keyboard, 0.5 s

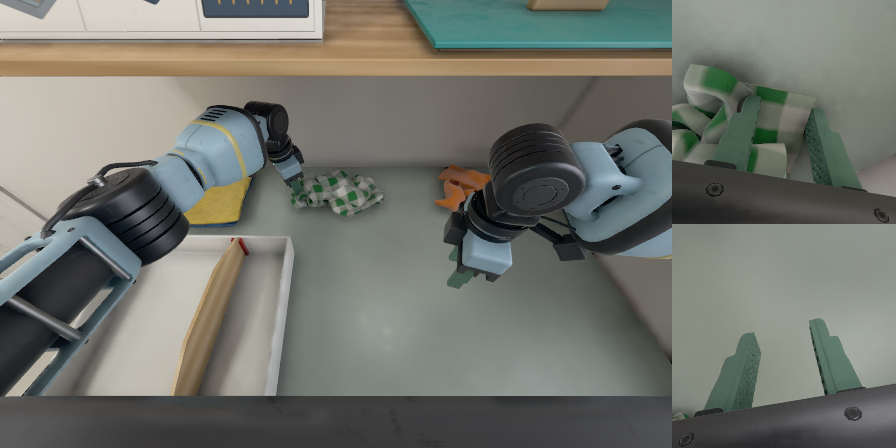R 200 379 202, 1 100 0, -32 0 -95, 40. L -110 484 501, 16 98 8, -49 0 87, 37. Base. Head 0 52. Camera 1278, 0 79 62, 100 0 0

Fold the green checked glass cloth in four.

L> a1 r2 w2 x13
